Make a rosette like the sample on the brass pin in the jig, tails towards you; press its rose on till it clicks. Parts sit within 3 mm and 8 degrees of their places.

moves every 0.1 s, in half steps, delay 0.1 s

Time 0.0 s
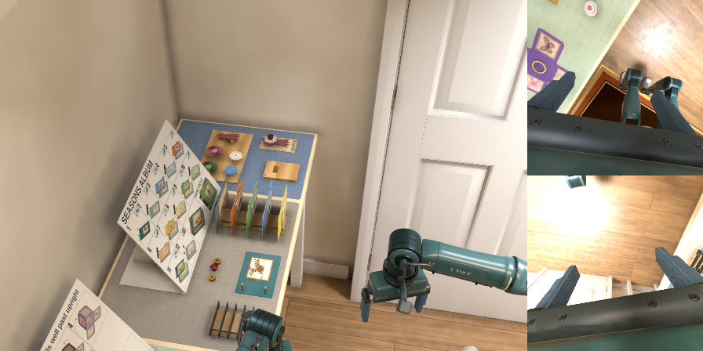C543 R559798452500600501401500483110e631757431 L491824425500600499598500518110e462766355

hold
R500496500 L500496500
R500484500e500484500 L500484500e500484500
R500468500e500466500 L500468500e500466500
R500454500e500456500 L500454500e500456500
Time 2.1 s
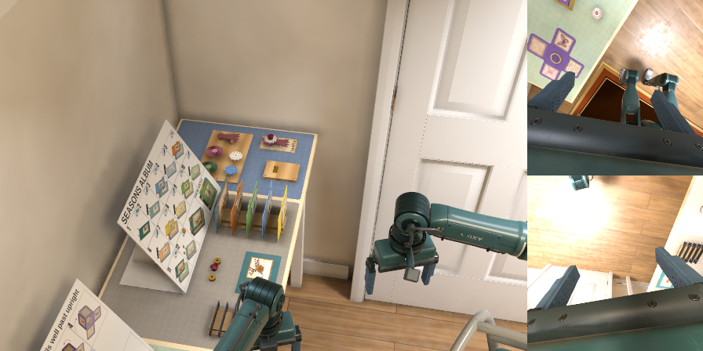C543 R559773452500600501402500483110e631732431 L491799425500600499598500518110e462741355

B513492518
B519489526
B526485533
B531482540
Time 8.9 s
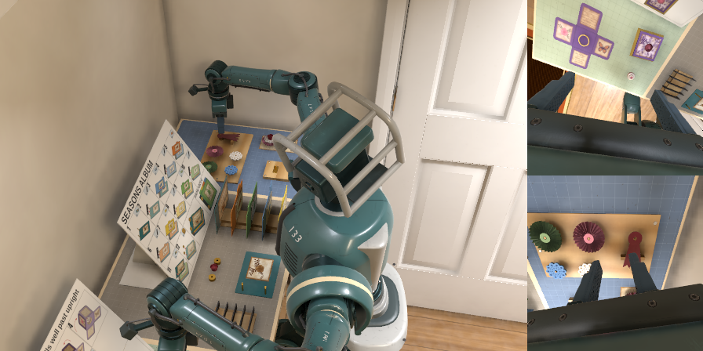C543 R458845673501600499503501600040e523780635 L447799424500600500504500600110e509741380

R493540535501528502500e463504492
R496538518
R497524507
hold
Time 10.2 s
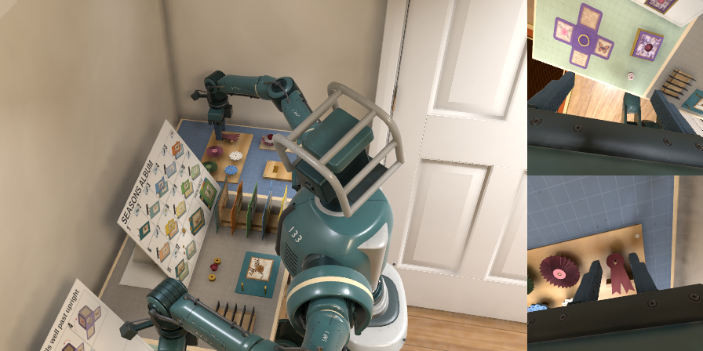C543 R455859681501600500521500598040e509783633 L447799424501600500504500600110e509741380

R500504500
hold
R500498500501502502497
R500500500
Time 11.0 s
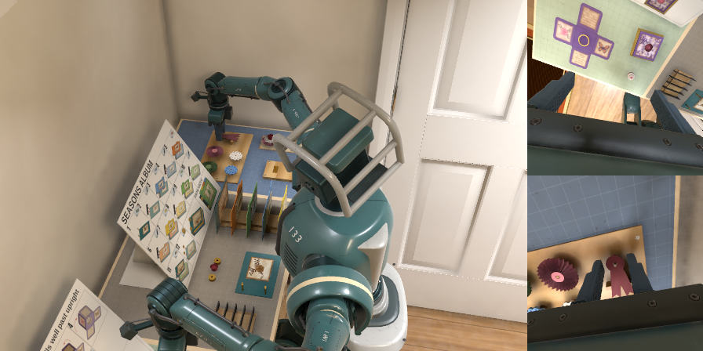C543 R455860681500600501521499598034e509783633 L447799424501600500504500600110e509741380

R500500500500500500497
hold
R500500500500500500497
hold
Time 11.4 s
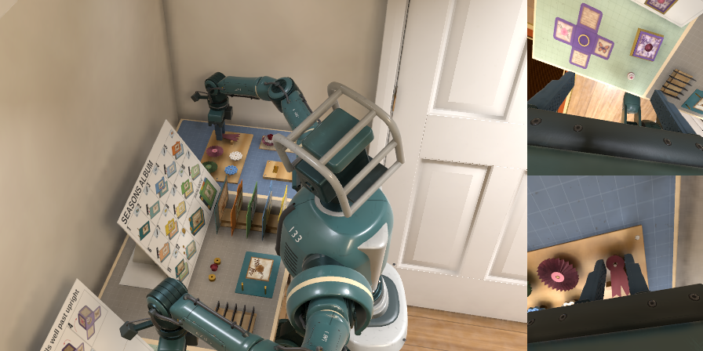C543 R455860681500600501521499598028e509783633 L447799424501600500504500600110e509741380

R500500500500500500497
hold
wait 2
R500490500
R500478500
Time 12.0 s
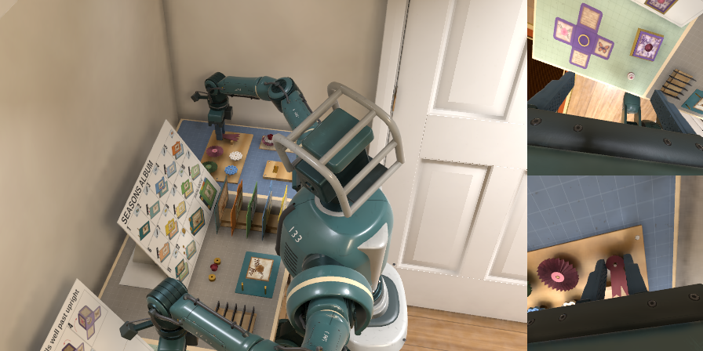C543 R455860681500600501521499598025e509783633 L447799424501600500504500600110e509741380

R505466497
R510460490
R529472475
R548488458
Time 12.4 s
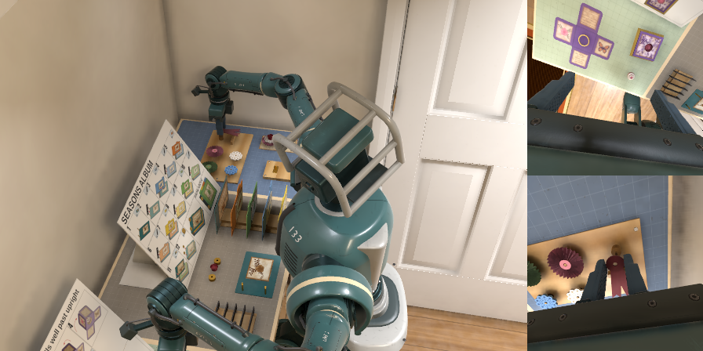C543 R456854680500600501521499598025e514781634 L447799424501600500504500600110e509741380

R564496445
R572498436
R577500432
R578500434
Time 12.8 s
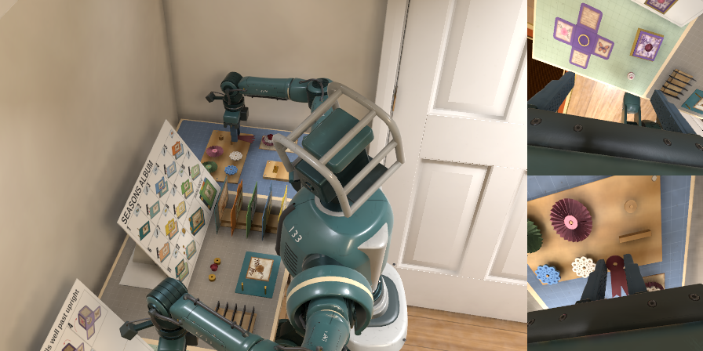C543 R471852667500600501521499598025e536786636 L447799424501600500504500600110e509741380

R578500434
R577502432
R579502431499498498500
R575500434
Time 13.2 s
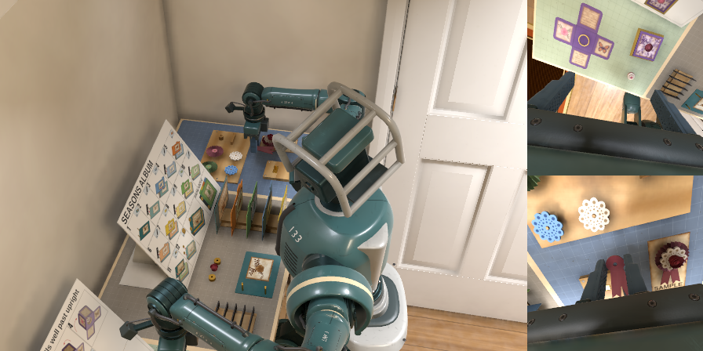C543 R487852652499600501521499598025e557792631 L447799424501600500504500600110e509741380

R567500442
R553504454
R535514470
R518520484e516506488
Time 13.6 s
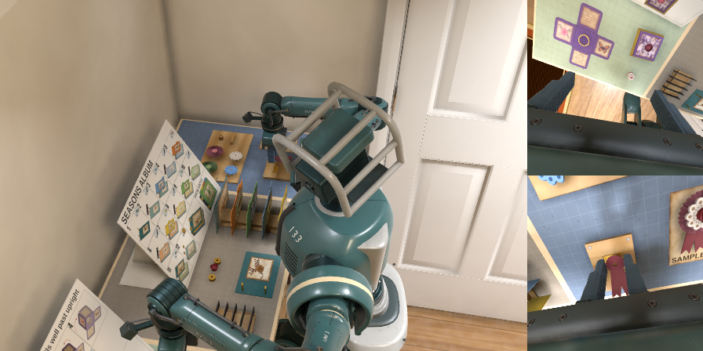C543 R499852642500600502521499598025e572794623 L447799424501600500504500600110e509741380

R507516493497500500500e504510495
hold
hold
hold
R500502500
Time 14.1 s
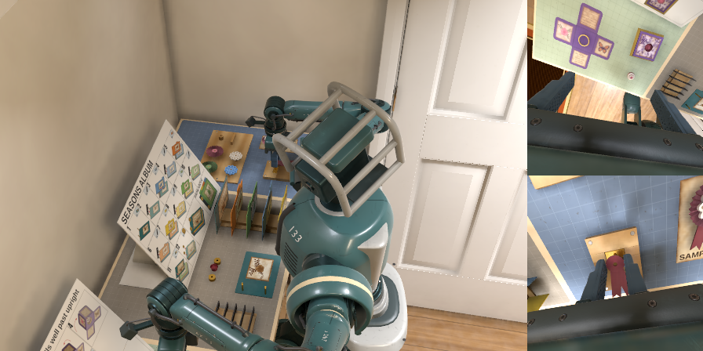C543 R502855640500600500521500598025e575795621 L447799424501600500504500600110e509741380

R500506500
R501510502500502500500
R501512502
R500512500
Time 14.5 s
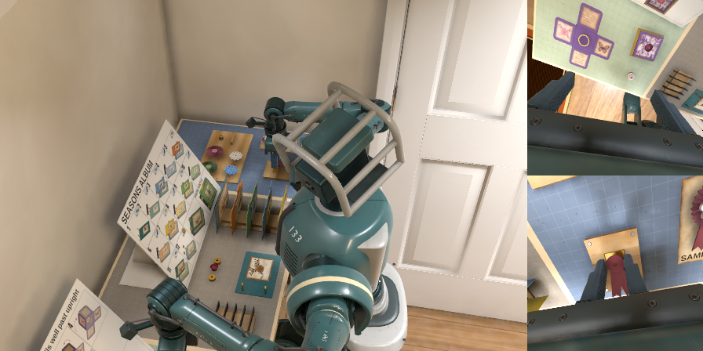C543 R502857640500600500522500598025e575795621 L447799424501600500504500600110e509741380

R500512500
R500512500
R502510499
R500510500
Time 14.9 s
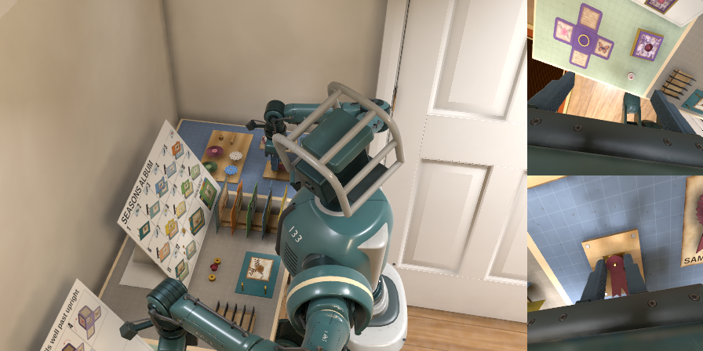C543 R502859640500600500522500598025e574795621 L447799424501600500504500600110e509741380

R500512500
R500512500
R500510500
R500508500
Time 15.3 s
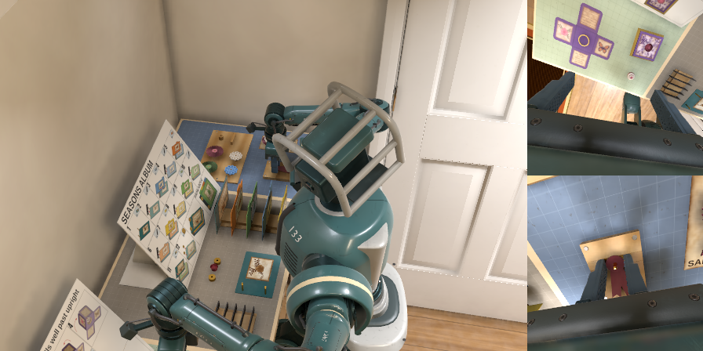C543 R502861640500600500522500598025e574795621 L447799424501600500504500600110e509741380

hold
hold
hold
R500500500500500500511
hold
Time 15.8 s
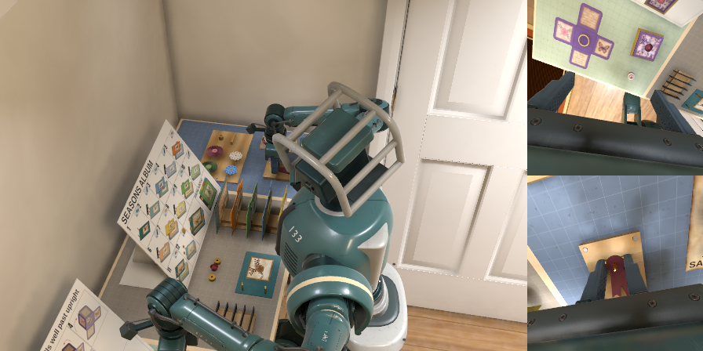C543 R502862640500600500522500598025e574795621 L447799424501600500504500600110e509741380

hold
hold
R500492500
R500474500e503502498
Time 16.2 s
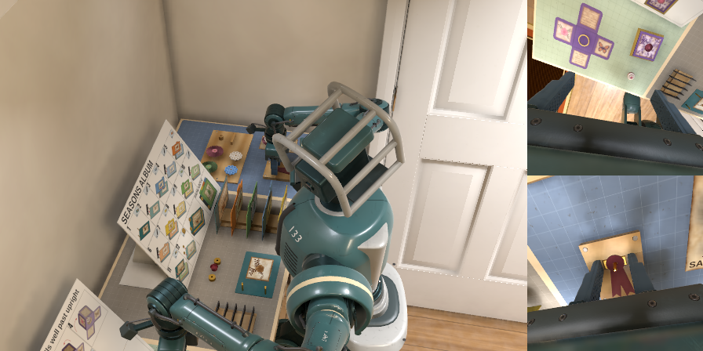C543 R502862640500600500522500598036e574795621 L447799424501600500504500600110e509741380

R496456501e502502499
R488446504e494498505
R469454512500500500536e471494518
R443474524e441488535
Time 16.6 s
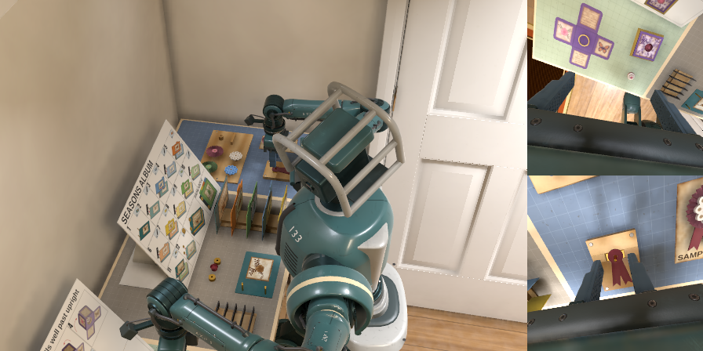C543 R501854640500600500522500598036e574795622 L447798424500600500504500600110e509741380

R419492531e418484544
R407498535e405484543
R404496537e405482536
R405496539500498500500
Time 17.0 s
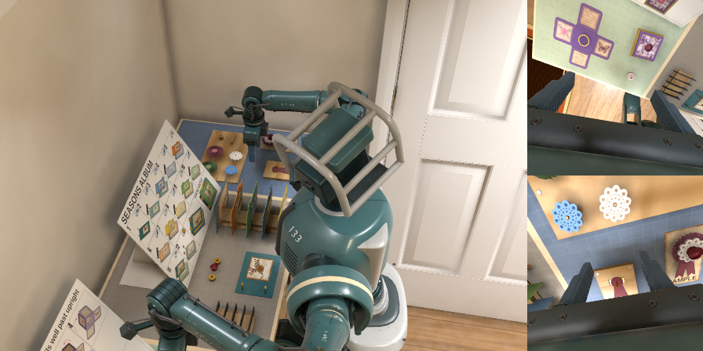C543 R485850646500600500522500598066e559792630 L447799424501600500504500600110e509741380

R405496539
R404498537
R410500535
R419502531
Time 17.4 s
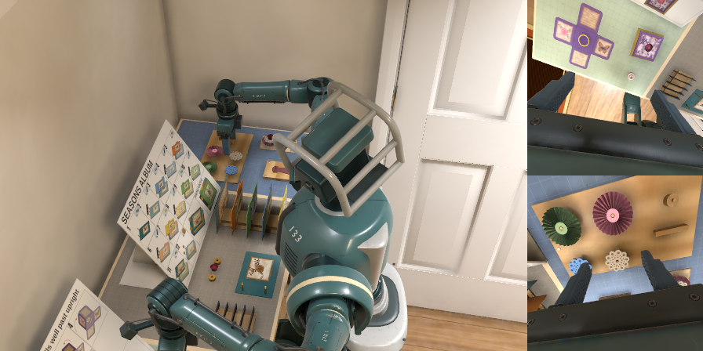C543 R464850655500600500521500598072e536785636 L447799424500600500504500600110e509741380

R439512524
R466524514
R489524505
R498512501
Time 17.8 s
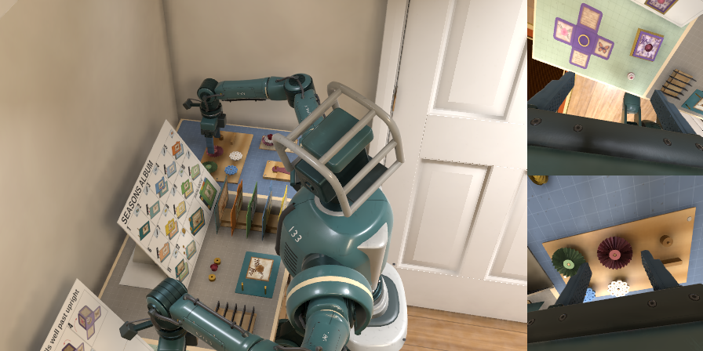C543 R451853661500600500521500598072e520782635 L447799424501600500504500600110e509741380

R500502500
hold
hold
R500512500
R500522497
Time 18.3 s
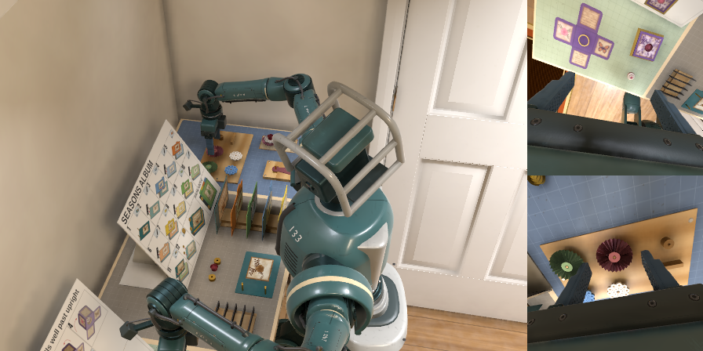C543 R451854661500600500521500598072e520782635 L447799424501600500504500600110e509741380

R500524497
R502520499
R503518500
R503516500
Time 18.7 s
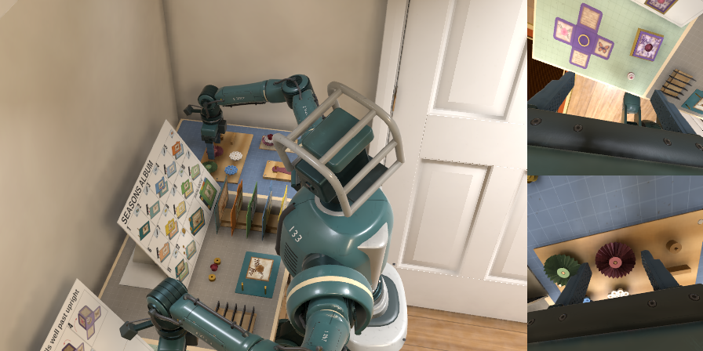C543 R451859660500600500521500598072e519782635 L447799424501600500504500600110e509741380

R500510500
hold
hold
R500498500500500500497
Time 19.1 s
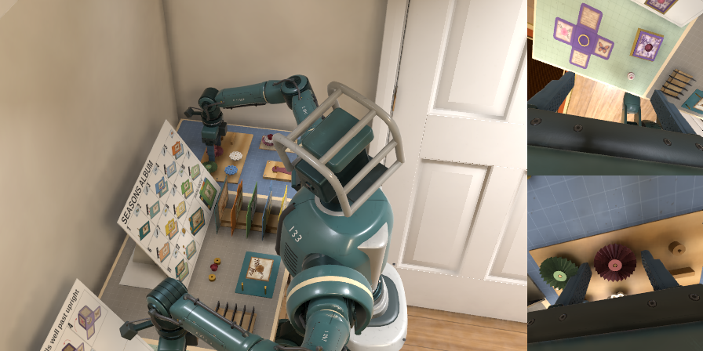C543 R451861660500600500521500598072e519783635 L447799424501600500504500600110e509741380

hold
R500500500500500500497
hold
R500500500500500500497
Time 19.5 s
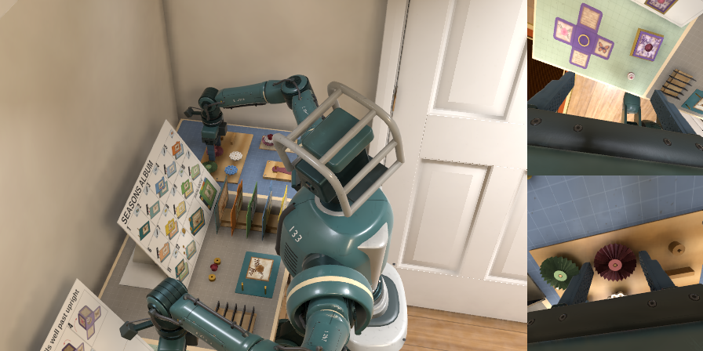C543 R451860660500600500521500598066e519783635 L447799424501600500504500600110e509741380

hold
R500500500500500500497
hold
R500500500500500500497
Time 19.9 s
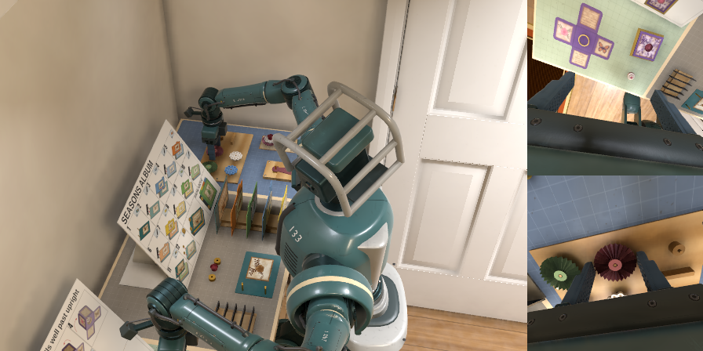C543 R451860660500600500521500598060e519783635 L447799424501600500504500600110e509741380

hold
R500500500500500500497
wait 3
R500488500
R500476500
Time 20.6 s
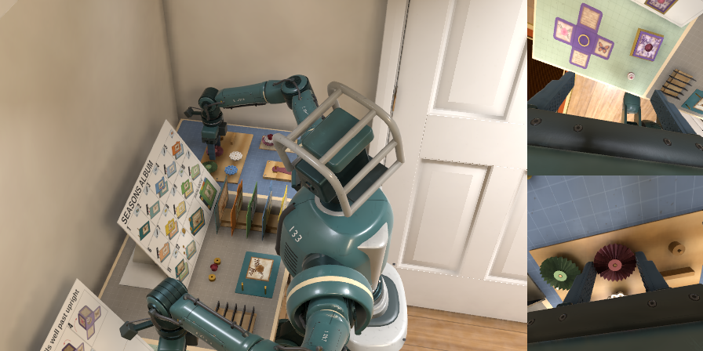C543 R451860660500600500521500598057e519783635 L447799424501600500504500600110e509741380

R506466498
R517462493
R542474482
R567490474
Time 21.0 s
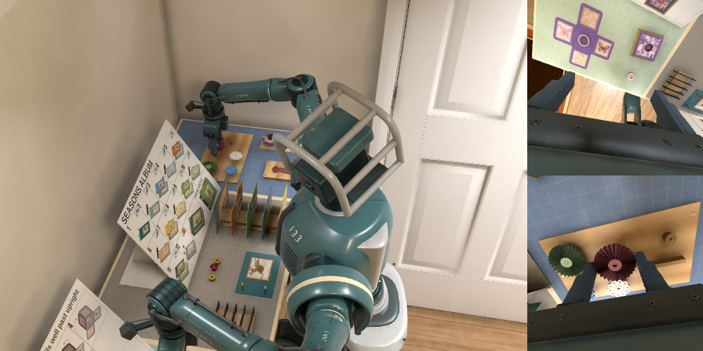C543 R453854659500600500521500598057e523782635 L447799424501600500504500600110e509741380

R585498468e598528496
R595500464
R597500460
R600500460
